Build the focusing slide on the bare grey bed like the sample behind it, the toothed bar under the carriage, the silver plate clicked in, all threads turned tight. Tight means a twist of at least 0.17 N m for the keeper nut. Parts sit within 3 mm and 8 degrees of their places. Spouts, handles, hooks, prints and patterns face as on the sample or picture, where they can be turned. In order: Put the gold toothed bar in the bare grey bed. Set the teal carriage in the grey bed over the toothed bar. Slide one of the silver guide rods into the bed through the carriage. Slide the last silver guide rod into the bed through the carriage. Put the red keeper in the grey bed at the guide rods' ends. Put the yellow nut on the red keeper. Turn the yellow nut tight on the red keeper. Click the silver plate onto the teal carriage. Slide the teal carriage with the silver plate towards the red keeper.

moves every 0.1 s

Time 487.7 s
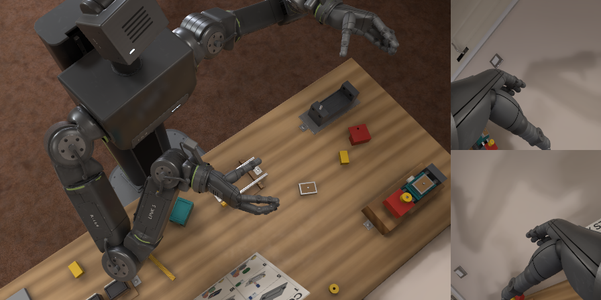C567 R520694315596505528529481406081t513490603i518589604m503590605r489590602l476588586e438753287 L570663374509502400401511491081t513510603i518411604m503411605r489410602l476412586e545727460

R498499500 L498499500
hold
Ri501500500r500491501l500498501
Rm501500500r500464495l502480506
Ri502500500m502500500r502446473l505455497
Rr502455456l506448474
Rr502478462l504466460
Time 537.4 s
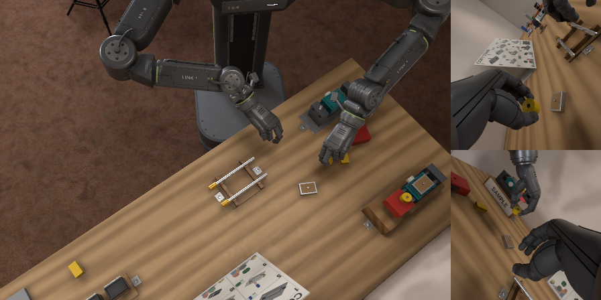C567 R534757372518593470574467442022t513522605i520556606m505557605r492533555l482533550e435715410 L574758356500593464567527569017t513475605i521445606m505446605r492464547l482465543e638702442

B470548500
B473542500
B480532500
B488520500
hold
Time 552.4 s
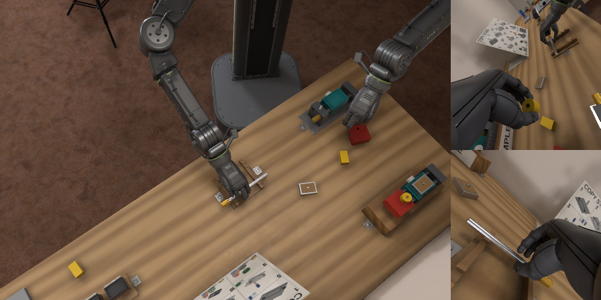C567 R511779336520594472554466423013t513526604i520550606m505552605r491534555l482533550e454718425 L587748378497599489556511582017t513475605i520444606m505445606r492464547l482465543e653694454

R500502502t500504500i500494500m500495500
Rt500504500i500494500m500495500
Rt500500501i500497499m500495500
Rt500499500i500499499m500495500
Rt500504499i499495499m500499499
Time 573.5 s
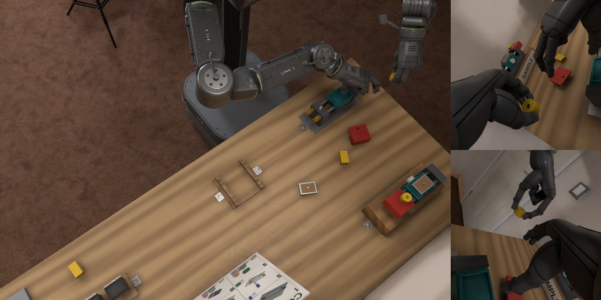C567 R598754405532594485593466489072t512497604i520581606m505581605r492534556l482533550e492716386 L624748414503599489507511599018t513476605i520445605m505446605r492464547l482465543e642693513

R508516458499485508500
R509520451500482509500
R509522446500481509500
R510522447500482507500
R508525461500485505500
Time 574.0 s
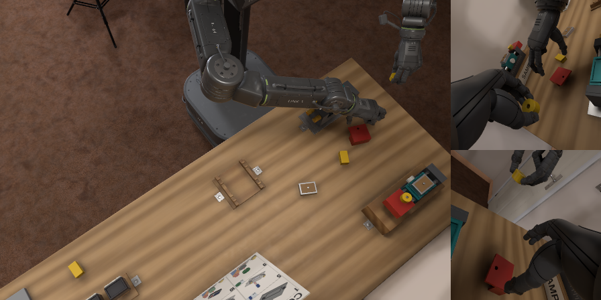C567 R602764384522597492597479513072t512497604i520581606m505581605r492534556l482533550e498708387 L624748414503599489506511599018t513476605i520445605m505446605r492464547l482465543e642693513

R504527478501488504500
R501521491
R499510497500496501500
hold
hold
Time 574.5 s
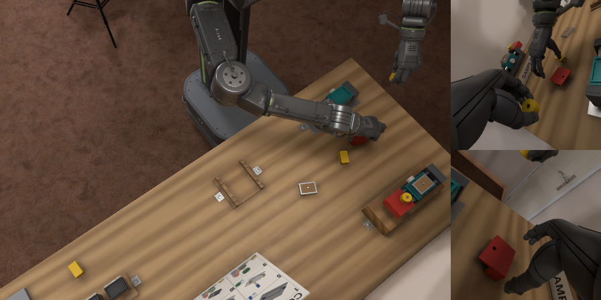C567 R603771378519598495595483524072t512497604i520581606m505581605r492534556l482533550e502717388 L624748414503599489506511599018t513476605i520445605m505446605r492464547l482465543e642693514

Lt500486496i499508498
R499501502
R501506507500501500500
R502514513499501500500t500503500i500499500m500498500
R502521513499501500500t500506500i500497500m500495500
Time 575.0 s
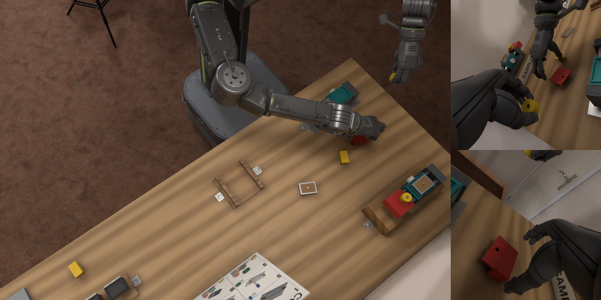C567 R604773379519598495596483524071t513498604i520581606m505581605r492534556l482533550e503718389 L624748414503599489506511599017t512475605i520445605m505445605r492464547l482465543e642693513

R501524509
R500522504t500506500i500497500m500495500e506511504
R500517502t500506500i500497500m500495500
R499510501t500506500m500495500 Lt502486496m500505498
Rt500505500i500497500m500495500
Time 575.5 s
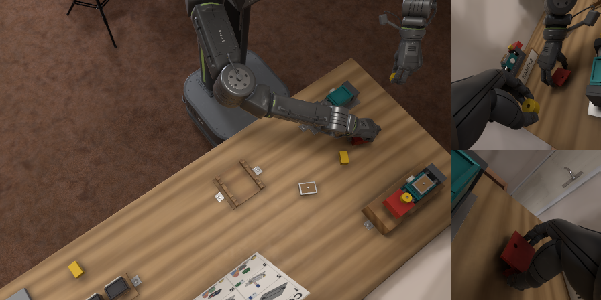C567 R604782381519598495596483523057t513506604i520576606m505574605r492534556l482533550e504722390 L624748414503599489506511599017t512475605i520445605m505445605r492464547l482465543e642693513

Rt500499500i500497500m500500499
R499500501t500499500
Ri500497500
R499500501
Ri500497499
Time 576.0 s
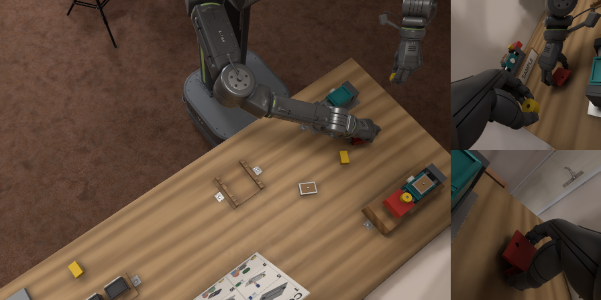C567 R604783381519598494596483523056t513505604i520573606m505574605r492534556l482533550e504722390 L624748414503599489506511599017t513475605i520445605m505446605r492464547l482465543e642693513

Rt500503501i500501500m500499501
Rt500508500i500499500m500497500r500500499
R499497501t501513499i500497500m500494500r500500497l500500498
R498489501500503500500t501513499i500494500
R496480501500506500500i500493500m500492499
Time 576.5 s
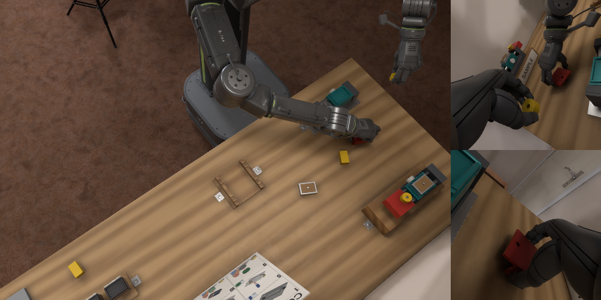C567 R604782381519598494596483523053t513508604i520573605m505573605r492534554l482533548e504721390 L624748414503599489506511599017t513475605i520445605m505446605r492464547l482465543e642693513

R491474503500512501500t500512499r500500498l501500498
R486472506501517501500i499493500r500500498 Lt503486496
R480474509501521501500r500500498l501500498
R476477511502522501500
R474479512502523501500r500500498l500500498
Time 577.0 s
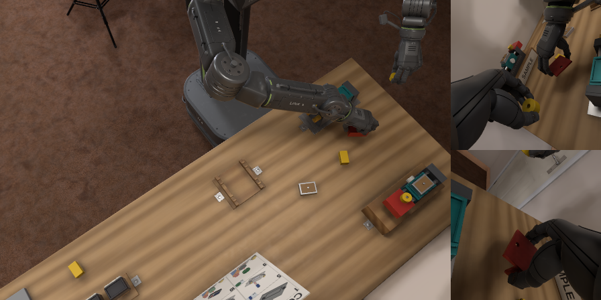C567 R598771384515598491599484498053t513508604i520573605m506573605r492533551l483533546e498705387 L624748414503599489506511599017t514475605i520445605m505446605r492464547l482465543e642693513

R473480511501524501500e477494496
R473482510500524500500e480499497
R473482510500524500500r500501498l500501499e483498498
R472483511500523500500
R472484511500523500500
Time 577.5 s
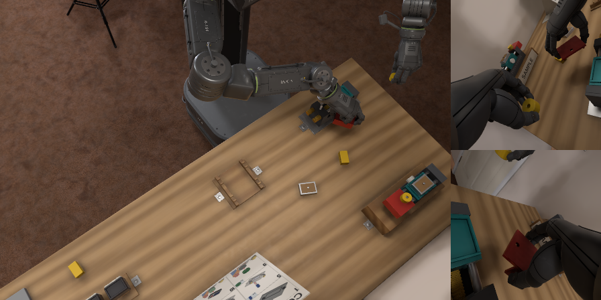C567 R586763388511598487592485464053t513508604i520572605m506573605r492534549l482534544e488704385 L624748414503599489507511599017t514475605i520445605m505446605r492464547l482465543e642694513

R471485511500523500500
R471486511500523500500
R470487512499524500500t501513499r500501499l500501499e498494500 Lt500486496
R470490512499524500500e503486501
R473497512499523500500e510482502
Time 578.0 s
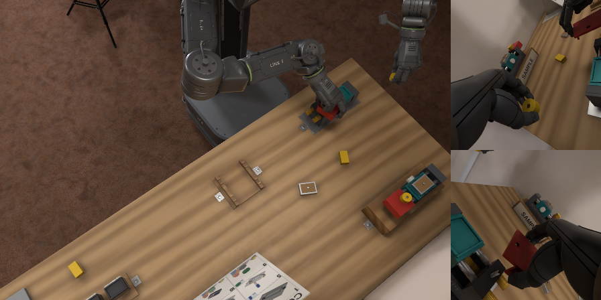C567 R574757393507598482573483434053t513508604i520573605m506573605r492535548l482535543e485701385 L624748414503599489507511599017t513475605i520445605m505446605r492464547l482465543e642693513

R476505510499521500500e516477504
R484515506499515500500r499501499e518481504
R491522503e519487504
R496519501e512495502
hold
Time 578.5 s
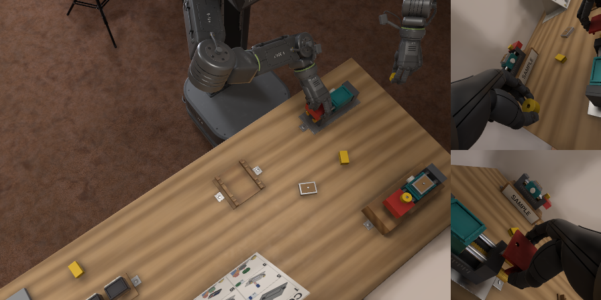C567 R567763395504598480559481421053t513508604i520573605m506573605r491536547l482535543e491695387 L624748414503599489506511599017t513475605i520445605m505446605r492464547l482465543e642693513

hold
hold
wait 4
R500499500
hold
hold
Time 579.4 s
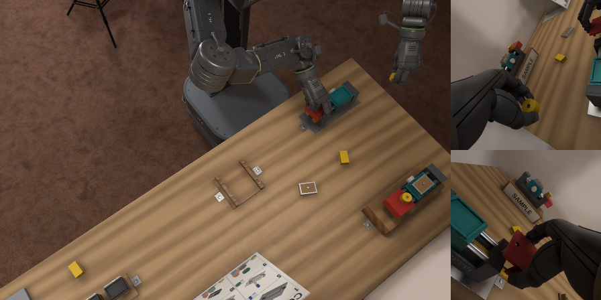C567 R567764395504598480559482421053t513508604i520573605m506573605r491536547l482535543e492695387 L624748414503599489506511599017t513475605i520445605m505446605r492464547l482465543e642694513

hold
R498501500
R498502500e503495501
R498504501e506493502
R499504501e506492502
R500504501
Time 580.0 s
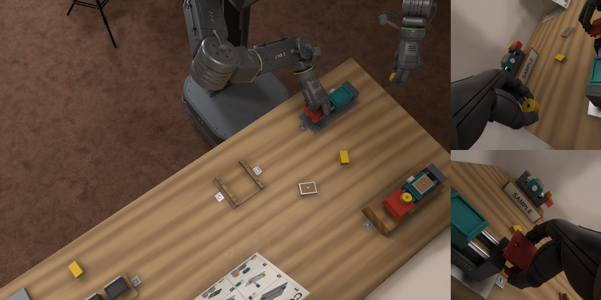C567 R567765395504598480559482421053t513508604i520573605m506573605r491536547l482535543e493693387 L624748414503599489506511599017t513475605i520445605m505446605r492464547l482465543e642693513

R500503501
R500502501
R500502501
R499503501
R499503501
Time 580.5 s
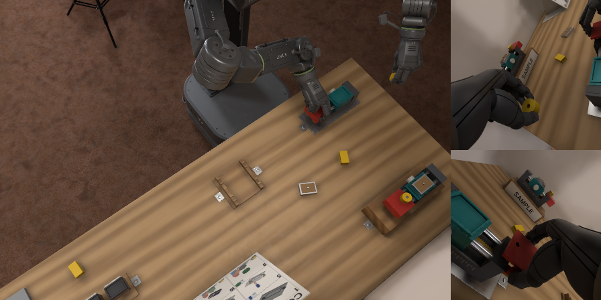C567 R567767395504598480559482421053t513508604i520573605m506573605r491536547l482535543e494693387 L624748414503599489507511599017t513475605i520445605m505446605r492464547l482465543e642694513

R499504501
R499504501
hold
Rt499513499i500494500
hold
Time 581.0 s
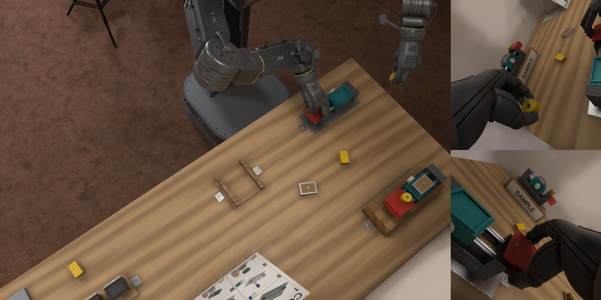C567 R567768395504598480559482421053t513508604i520573605m506573605r491536547l482535543e494694387 L624748414503599489506511599017t513475605i520445605m505446605r492464547l482465543e642694513

hold
R499503500
R499507500
R499508501
R499507501
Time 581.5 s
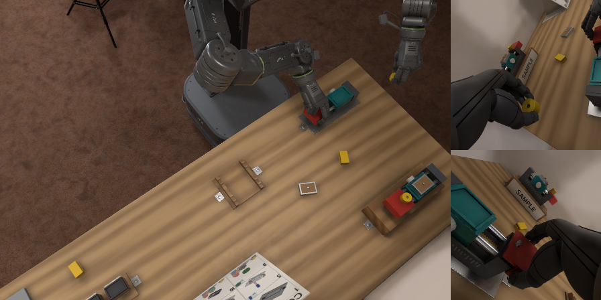C567 R567770395504598480559482421052t512508604i520572605m506573605r491536547l482535543e495696387 L624748414503599489506511599017t513475605i520445605m505446605r492464547l482465543e642694513

Rt501513499
hold
hold
Rt501510500i500495500m499495500
Rt500503500i500498500m500498500
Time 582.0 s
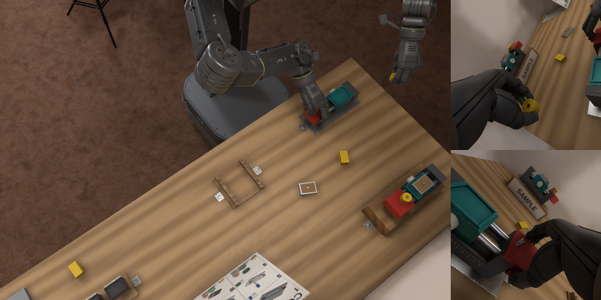C567 R567771396504598480559482421053t512508604i520572605m505573605r491536547l482535543e495697387 L624748414503599489507511599017t513475605i520445605m505446605r492464547l482465543e642694513

Rt500499500i500501500m500501500
R499498500t500499500i500502500m500501500
Rt500498500i500502500m500502500
R499496501t500498500i500503500m500503500 L497499500500499500500
R499487501t500494500i500505500m500505500r500499501l500500501e498489501 L487500497500495500500
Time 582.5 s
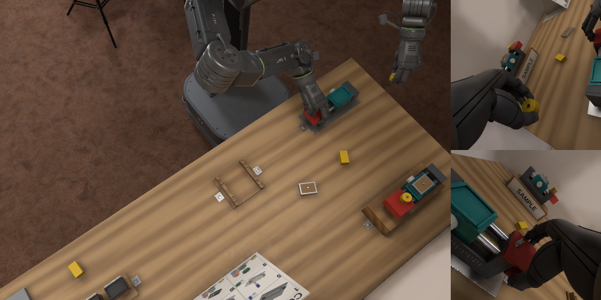C567 R567771395504598480559482421058t512505605i520575605m505575605r491536547l482535543e495696387 L624748414503599489506511599017t513475605i520445605m505446605r492464547l482465543e642694513

R499476499500499500500t500497500i500501500m500501500r500498503l500499501 L475501493500490501500
R498470491499496500500r500499505l500498504 L462503490500485501500
R497470481498491499500l500499503 L453503487499482502500
R495476466497486498500r500500502l500499502 L448504486498480502500
R494483453496482497500r500501503l501499504 L447504485498479503500
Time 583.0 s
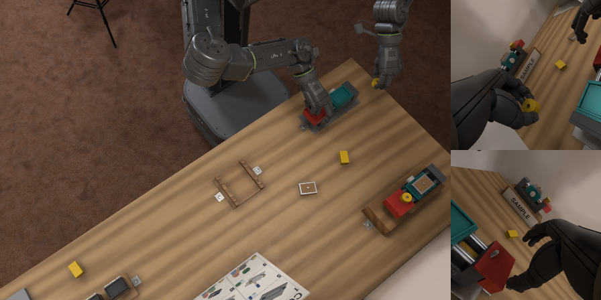C567 R567760390506598479566480427062t512502605i520576605m505576605r491534552l481533546e486689387 L608750410504599489485511598017t513475605i520445605m505446605r492464547l482465543e640693502

R493489445494480497500e448509500 L447505485499478503500e480501448
R492493443493479497500e454513501 L449506485501479504500e473498445
R492496443492479497500r500500501e461517502 L450507485504479504500e465490443
R492497445492480498500e472512502 L451508486506480504500e458483445
R494498452493483498500r500499501 L453510486507480503500e450479446
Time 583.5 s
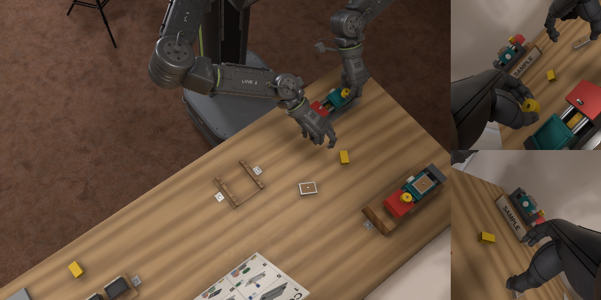C567 R564757365517595473584472453062t512502605i520576605m505576605r491535554l482532550e467694388 L586753403501600493454507588017t513475605i520445605m505446605r492464547l482465543e627691478

R495498463495487498500 L456512488507481502500e447479452
R497498478496492499500e497503500 L466517491505484501500e453485463
R499499491 L478518495503489501500e465491475
L490514499501494500500e480497486
Le492500494
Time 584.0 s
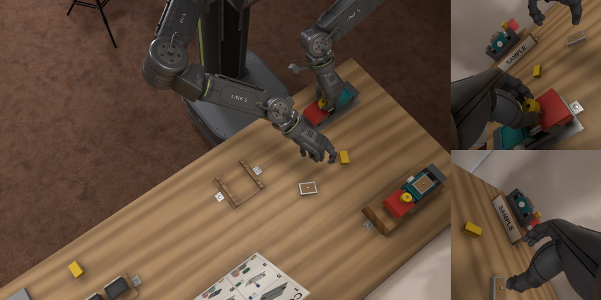C567 R563756354522593471588469465062t512502605i520576605m505576605r491534555l482532550e464694388 L572760399500600500435500576017t513475605i520445605m505446605r492464547l482465543e609685463

hold
hold
hold
hold
Lt502486496m500504499
L502499501
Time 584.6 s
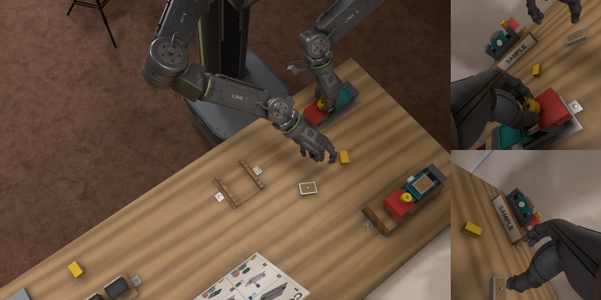C567 R563757354522593471588468465062t512502605i520576605m505576605r491534555l482532550e464695388 L572760399500600500435500576017t513475605i520445605m505445605r492464547l482465543e608685463

R501499503
L502500502
L501500502
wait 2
L501500501499499501500
L501501502498499502500
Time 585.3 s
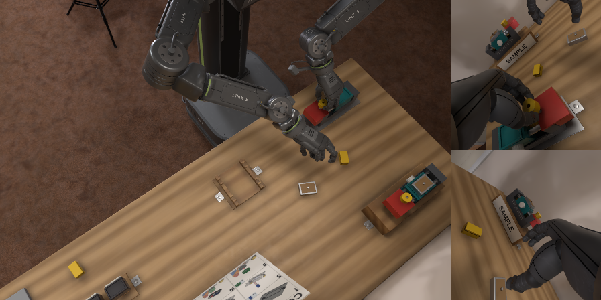C567 R563756355522593471588469465062t512502605i520576605m505576605r491534555l482532550e464695388 L572761399500600500435500576018t513475605i520445605m505445605r492464547l482465543e609685463

L501504502
L500507502
L500509502
R500499501 L500509501500504500500
L501506501500522501500
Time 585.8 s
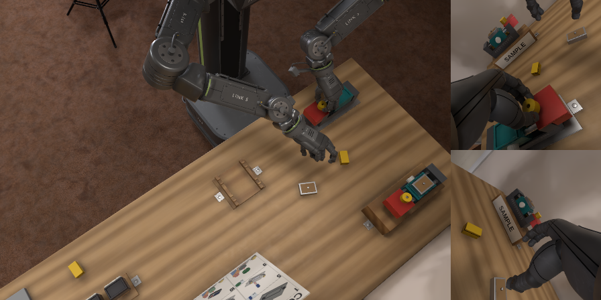C567 R563757355522593471588469465062t512502605i520576605m505576605r491534555l482532550e464695388 L573764399499600499435500576018t513475605i520445605m505445605r492464547l482465543e610687463

L501503501500543501500e531510522
L502500501499559501500
L502500501499564500500
L501500501499560500500e519498520
L501500501499554500500
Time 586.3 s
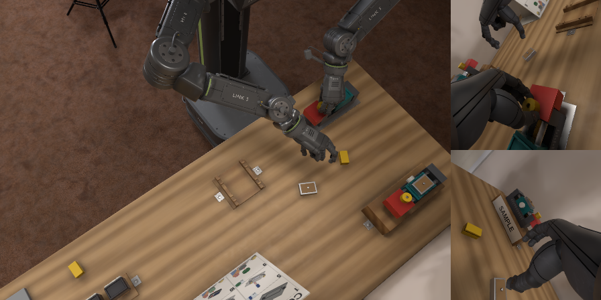C567 R563756355522593471588469465062t512502605i520576605m505576605r491534555l482532550e464695388 L573765399498600501508499600017t515475605i520444606m505446605r492464547l482465543e622689473

L501499500499549501500
L500499499499547501500t499487496e513535505
L500499499499547501500e515559505
L501499500499540502500
L501500501499526502500
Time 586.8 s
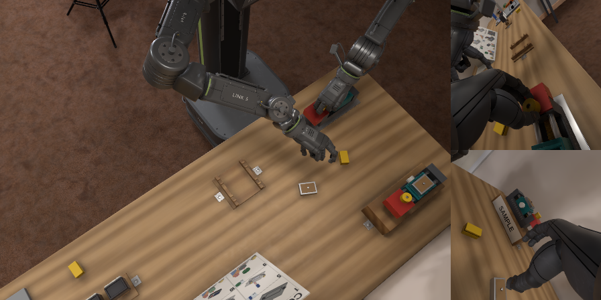C567 R563756355522593471588469465062t512502605i520576605m505576605r491534555l482532550e464695388 L573765399500600502571499570017t515475605i520445606m505446605r492464547l482465543e626702475

hold
hold
hold
hold
L500499501t499492498i499505499m500502500
L500498501t500499500i500501500m500501500
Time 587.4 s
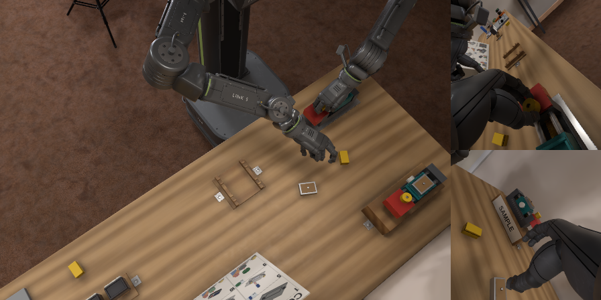C567 R563756355522593471588469465062t512502605i520576605m505576605r491534555l482532550e464695388 L573765399499600502578500563018t515475605i520444606m505446606r492464547l482465543e627706475

Lt500501500i500499500m500499500
L500498501500497500500t500502500i500498500m500498500
L500499501500482500500t500502500i500498500m500497500
L501499502500465500500t500502500i500497500m500497500
L500499503501453500500t499507499i500493499m500493499r500501502l500501502e497466501
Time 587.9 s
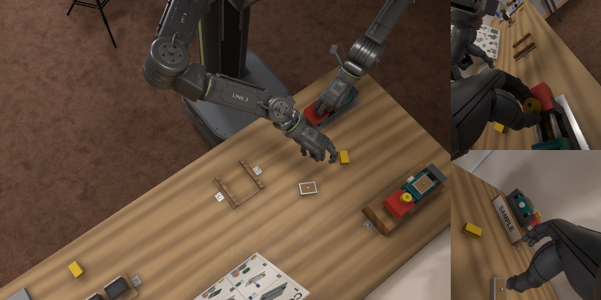C567 R563756355522593471588469465062t512502605i520576605m505576605r491534555l482532550e464695388 L574765398499600502559499581024t515479605i521441606m505442606r492464547l482465543e627701476

L499498503501450500500t498512499i500489499m500488499r500502505l500501504e495478498
L499499503498454500500t498516500i499485500m500485500r500500504
R500499501 L500500503493467500500i499490500r500501502
L500503504489480500500t499507500r500500502l501501503
L499506507486487500500
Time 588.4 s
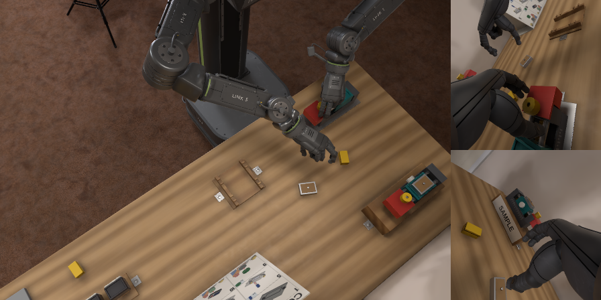C567 R563756355522593471588469465062t512502605i520576605m505576605r491534555l482532550e464695388 L573765399499600493510507599056t513495605i520426605m505427606r492466552l482467548e626697476

L498507509484488500500
L498507509482487499500r500500502l500500502
L498506508483488499500
L498506507485490499500
L498504508489493500500r500500501
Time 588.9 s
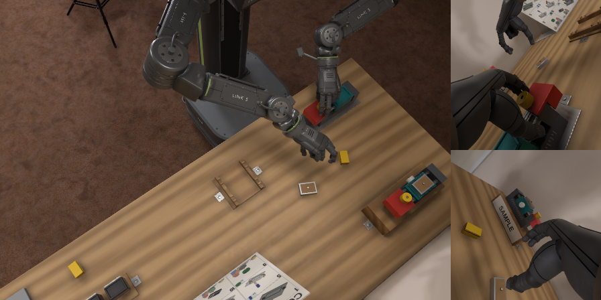C567 R563756355522593471588469465062t512502605i520576605m505576605r491534555l482532550e464695388 L572768402503595470493530595056t513495605i520426605m505427606r492466554l482467550e629710479

L499502510
L496501511497498500500
L489500509
L484500508i500502500
L482499509
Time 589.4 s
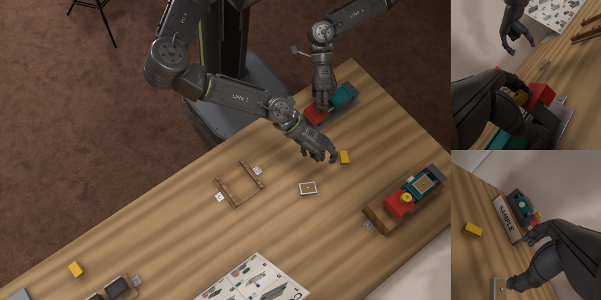C567 R563757354522593471588469465062t512502605i520576605m505576605r491534555l482532550e464695388 L569768405503594466490534593060t513495605i520426605m504419606r492466555l482467550e629715479

L487499512i500502500m502507499e496499495
L495499514m501511499e501497501
L505499514m500512499e506497508
L515500512m499512499
L522500509m498510499
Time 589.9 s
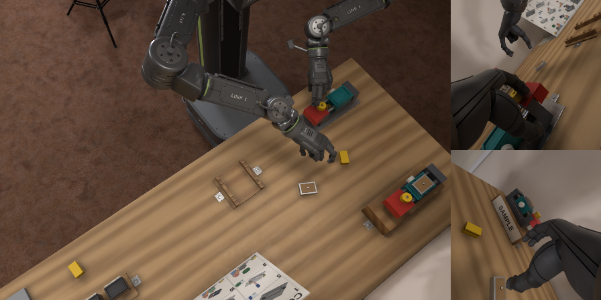C567 R562756355522593471588468465062t512502605i520576605m505576605r491534555l482532550e464695388 L567768410503594466492534594056t513495605i520428605m511426605r492466555l482467550e630714480

L527500504m496508499
L528501499m495504500
L522503493m496498501
L513502490i499494500m498495501
L503500488i500491500m499494501
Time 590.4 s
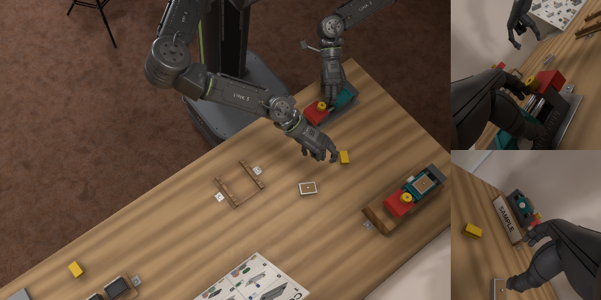C567 R564756355522593471588469465062t512502605i520576605m505576605r491534555l482532550e465695388 L577768408503594466490535593052t513495605i519431605m505431605r492466555l482467550e634713486

L493500489i501492500
L486499490i502492500m501497500e490497483
L479499493
L475498497i503497500
L474499503i503502500
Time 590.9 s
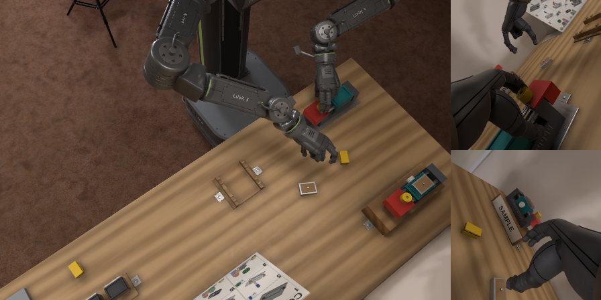C567 R563757354522593471588469465062t512502605i520576605m505576605r491534555l482532550e464695388 L571768404504594466489534593061t513495605i519420605m504423605r492466555l482467550e630713480

L479499508i503505500
L486499511i501505500
L496498513m501510500
L505499514m500511500
L515500512i499501500m499511499
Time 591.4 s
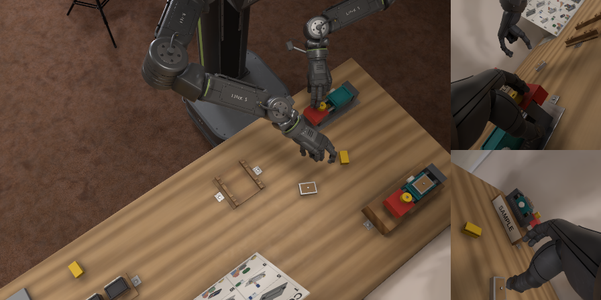C567 R563756355522593471588468465062t512502605i520576605m505576605r491534555l482532550e464695388 L567768409503594466491534593058t513495605i521426605m509423605r492466555l482467550e629715479

L521500509m497510499e511495516
R502499502500500500500 L527500504m495509499
R502500501 L529501499
L523503494501499500500m497498501
L514501490m499495501
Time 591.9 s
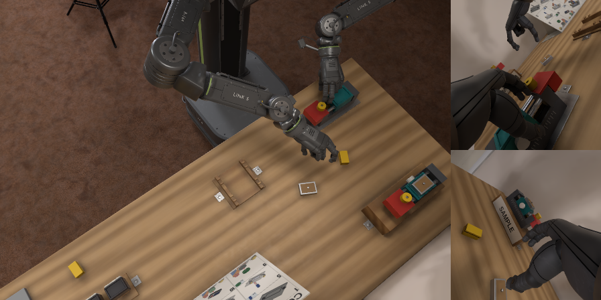C567 R564756355522593471588469465062t512502605i520576605m505576605r491534555l482532550e465695388 L576768410503594466491535593050t513495605i520432605m505433605r492466555l482467550e634713486

L503500488i499492500m500494501
L493499489i500493500
L485499491i501493500m500497500
L479499494i502493500e487502481
L475499498i504496500m500499500e488501482
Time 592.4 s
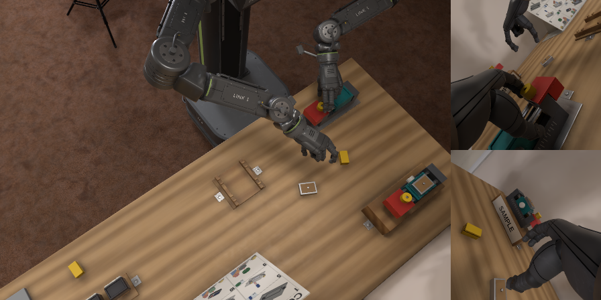C567 R564757355522593471588469465062t512502605i520576605m505576605r491534555l482532550e464695388 L573768405504594466490534594060t513495605i517419605m505426605r492466555l482467550e631714482

L475498503i504502501e488502484
L479499508i503505501e493502490
L486499511i501505501m502507500
L496499513i500504500m502511499
L505499514i499503500m500512499
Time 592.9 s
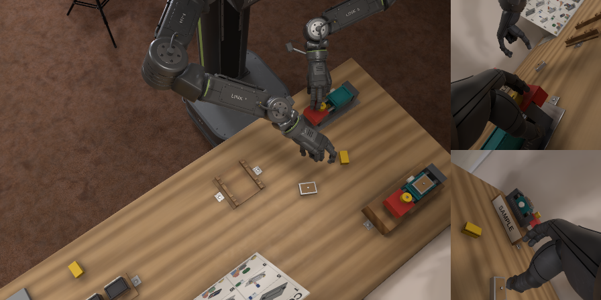C567 R563756355522593471588468465062t512502605i520576605m505576605r491534555l482532550e464695388 L566768408503594466491534594059t513495605i521425606m508421605r492466555l482467550e628714478

L514499512m499512499
L521500509m498510499
L526500504
L527501499m496500500
L522502494m497497501e506494509
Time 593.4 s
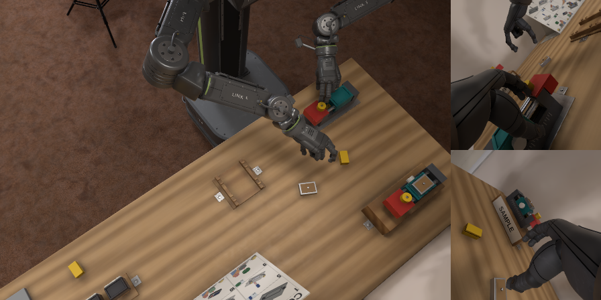C567 R563756355522593471588468465062t512502605i520576605m505576605r491534555l482532550e464695388 L574768410503594466492534594050t513495605i521433606m506433604r492466555l482467550e633714485

L514501490i498493500m498495501
L504500489i499490499m500494501
L494499489i500489499
L486499490i501490499
L482499493i502491499
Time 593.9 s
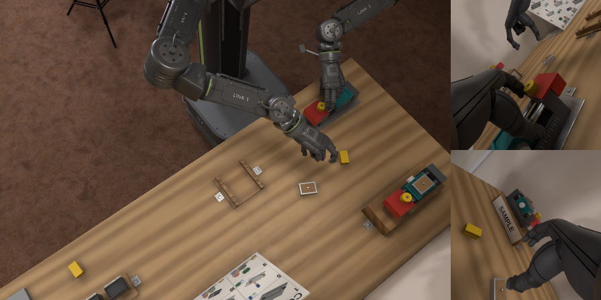C567 R564756355522593471588469465062t512502605i520576605m505576605r491534555l482532550e464695388 L575769405504594466490534594058t513495605i516424605m505426605r492466555l482467550e632713483

L484498496i504494499
Li504500500
Li503504501
Li502504501
Li501505501
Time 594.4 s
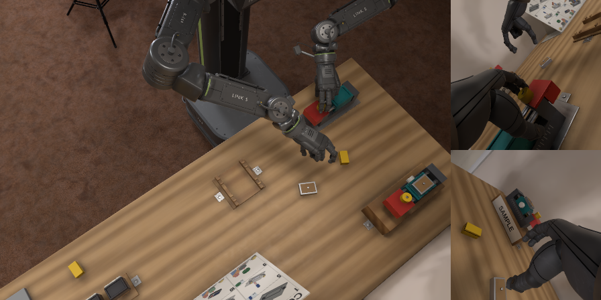C567 R563756355522593471588468465062t512502605i520576605m505576605r491534555l482532550e464695388 L572768405504594466490534594060t513495605i521421605m504425605r492466555l482467550e630713480

L496499502i500506501
L489499503i499507501m502502500
L483499504
L482499507i499507500m502504499e492502490
L484496509t500496500i499499500m501500499e494498492
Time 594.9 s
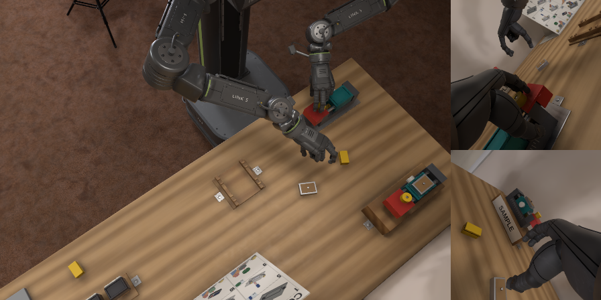C567 R563757354522593471588468465062t512502605i520576605m505576605r491534555l482532550e464695388 L568768405504594466491534594059t513495605i521428605m506419606r492466555l482467550e628714478

L487489507t500491500m500499500
L492485502501499500500t500489500i499496500m499499500
L500487495505497501500t500501500i500501500m499501500
L508492489510494502500t500498500i500506500m500506500r500500499l500500499
L514493485514492503500t500499500i500503500m500503500r500500501l501500500
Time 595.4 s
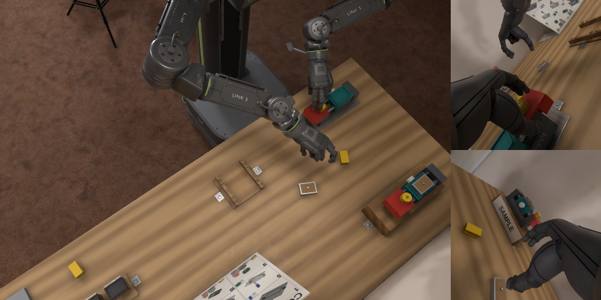C567 R563756355522593471588468465062t512502605i520576605m505576605r491534555l482532550e464695388 L567764404504596473486527595051t513489605i520428606m505422605r492466555l482467550e626710475

L517494484516490504500i500507500m500507500l501500500e494482491
L517496484517490504500t500497500m500510500
L514500487516490504500t500497500m500512500
L509505492513492503500t500497500i500505500m500511500
L503507497509488502500i500505500m500505500l499500500e487494487
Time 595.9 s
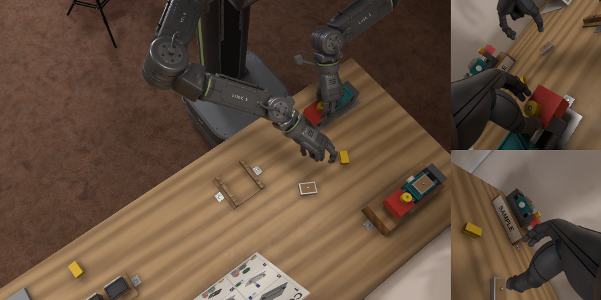C567 R563756355522593471588468465062t512502605i520576605m505576605r491534555l482532550e464695388 L573764399501600497471503596036t513484605i520435606m505436605r492466556l483467550e623705471

L500505501505476501500i500501500m500501500e479481481
L499502502502463500500t500493499i500503499m500503499r500500499l500500499e467466474
L499499501501455500500t500499500i500502500m500501500l501500500e456458471
L500499501500458499500i500502500m500502500e456463475
L501498501500473499500
